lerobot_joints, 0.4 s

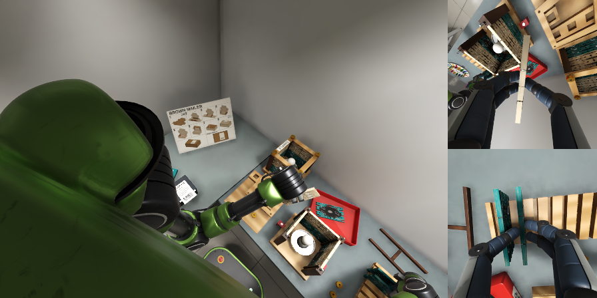R joints 31 4 83 9 -46 148, 489 -485 93, -2 -21 -98, -99 13 0, 7, tips 0 -12 143, 12 13 145, -12 12 145. L joints -31 -1 126 -25 -92 -104, 466 7 322, 21 -41 -89, 73 67 -13, 1, tips 0 9 145, 12 -9 146, -12 -9 146. Torso joints 798. Base. Camera 88 46 993, 44 38 -82, 66 -76 0
{"right_j1.pos": 31.2, "right_j2.pos": 3.5, "right_j3.pos": 83.3, "right_j4.pos": 8.9, "right_j5.pos": -45.8, "right_j6.pos": 148.3, "right_grip.pos": 6, "right_thumb_x.pos": 0.0, "right_thumb_y.pos": -12.0, "right_thumb_z.pos": 143.3, "right_index_x.pos": 11.5, "right_index_y.pos": 12.5, "right_index_z.pos": 145.0, "right_middle_x.pos": -11.5, "right_middle_y.pos": 12.2, "right_middle_z.pos": 145.1, "left_j1.pos": -30.6, "left_j2.pos": -1.4, "left_j3.pos": 126.4, "left_j4.pos": -24.8, "left_j5.pos": -92.1, "left_j6.pos": -104.2, "left_grip.pos": 1, "left_thumb_x.pos": 0.0, "left_thumb_y.pos": 9.3, "left_thumb_z.pos": 144.7, "left_index_x.pos": 11.5, "left_index_y.pos": -9.3, "left_index_z.pos": 145.9, "left_middle_x.pos": -11.5, "left_middle_y.pos": -9.2, "left_middle_z.pos": 146.1, "t1.pos": 797.8, "forward.pos": 0.0, "left.pos": 0.0, "turn_left.pos": 0.0}

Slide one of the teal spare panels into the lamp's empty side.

{"right_j1.pos": 31.4, "right_j2.pos": 4.2, "right_j3.pos": 80.2, "right_j4.pos": 9.5, "right_j5.pos": -43.8, "right_j6.pos": 147.6, "right_grip.pos": 13, "right_thumb_x.pos": 0.0, "right_thumb_y.pos": -16.8, "right_thumb_z.pos": 145.2, "right_index_x.pos": 11.5, "right_index_y.pos": 16.1, "right_index_z.pos": 146.7, "right_middle_x.pos": -11.5, "right_middle_y.pos": 15.7, "right_middle_z.pos": 146.8, "left_j1.pos": -30.6, "left_j2.pos": -1.4, "left_j3.pos": 126.5, "left_j4.pos": -24.8, "left_j5.pos": -92.1, "left_j6.pos": -104.2, "left_grip.pos": 0, "left_thumb_x.pos": 0.0, "left_thumb_y.pos": -22.9, "left_thumb_z.pos": 124.5, "left_index_x.pos": 11.5, "left_index_y.pos": 22.5, "left_index_z.pos": 125.1, "left_middle_x.pos": -11.5, "left_middle_y.pos": 23.4, "left_middle_z.pos": 124.4, "t1.pos": 797.8, "forward.pos": -0.1, "left.pos": 0.0, "turn_left.pos": 0.0}
